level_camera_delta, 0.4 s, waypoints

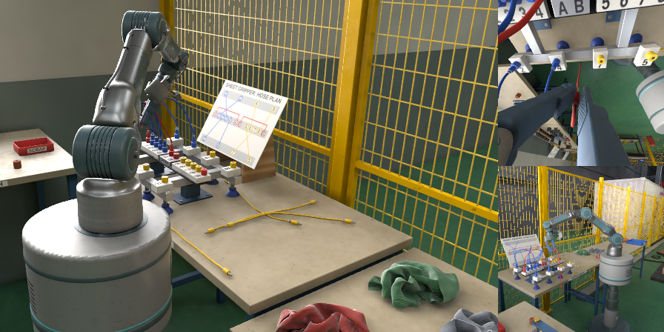R -352 475 1724, -42 89 -20, 28 -9 -96, 10. Base. Camera 1599, 1 34 94, 100 -4 0

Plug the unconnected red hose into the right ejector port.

R590565556504519496490 B500500500
